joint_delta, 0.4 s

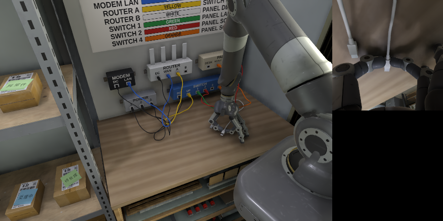R joints 12 53 -17 106 -142 -40 -64, 483 -207 11, -13 9 -99, -90 -43 8, 7, tips 0 -16 157, 30 104 172, 0 14 160, -30 96 175. Torso joints 883. Base. Camera 2 438 711, 68 -44 -59, -56 -82 -4

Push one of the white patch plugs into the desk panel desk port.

R489446482519498460517493t500520487i500492504m500468478r500499501 B500500500
